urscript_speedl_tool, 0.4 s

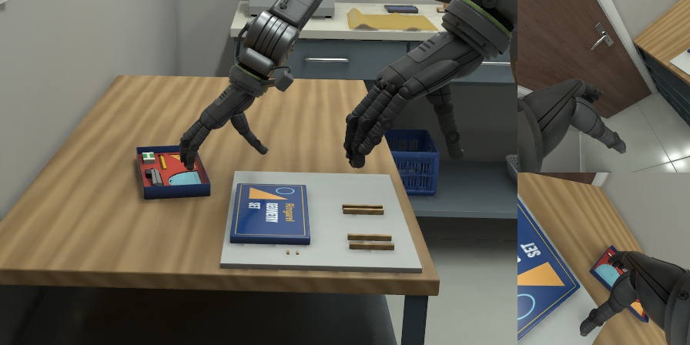R -43 434 1291, 13 99 6, -96 15 -26, 81, tips 12 -20 97, 18 101 96, 4 102 96, -10 105 92, -25 101 75. L 143 250 779, 0 100 0, 99 0 12, 81, tips 13 10 103, 18 -89 104, 3 -90 105, -11 -90 102, -24 -88 86. Base. Camera 486, 1 33 94, 100 -2 0

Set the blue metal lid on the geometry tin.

speedl(in_tool([0.213, -0.059, 0.017, -0.24, 0.06, 0.44]), a=5) # right
rq_move(0) # right
set_thumb([0.000, -0.023, -0.011]) # right
set_index([0.000, 0.012, -0.006]) # right
set_middle([0.000, 0.010, -0.004]) # right
set_ring([0.000, 0.000, 0.000]) # right
set_little([0.000, 0.000, 0.000]) # right
speedl(in_tool([-0.001, 0.000, 0.000, 0.00, 0.00, 0.00]), a=5) # left
rq_move(0) # left
set_thumb([0.000, 0.000, 0.000]) # left
set_index([0.000, 0.000, 0.000]) # left
set_middle([0.000, 0.000, 0.000]) # left
set_ring([0.000, 0.000, 0.000]) # left
set_little([0.000, 0.000, 0.000]) # left
set_base([0.000, 0.000, 0.000])
